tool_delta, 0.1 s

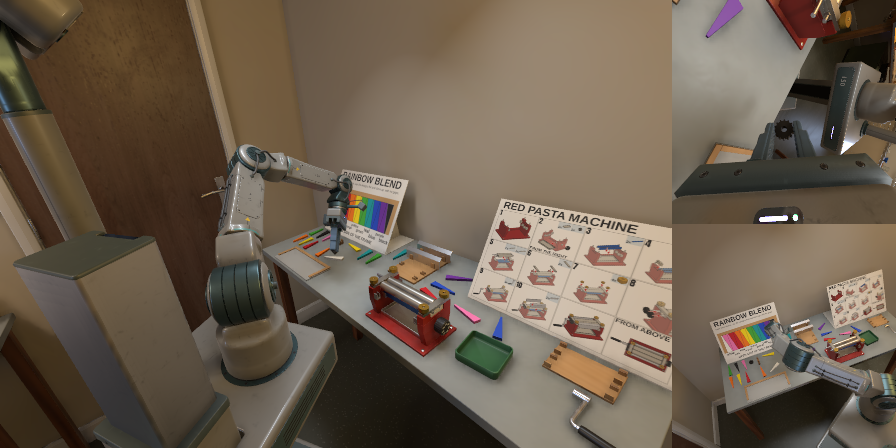R -63 460 914, -19 76 -62, -15 -64 -75, 26. Base. Camera 1371, -5 38 92, 99 13 0

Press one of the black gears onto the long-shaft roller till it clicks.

R519522512487522461474 B500500500
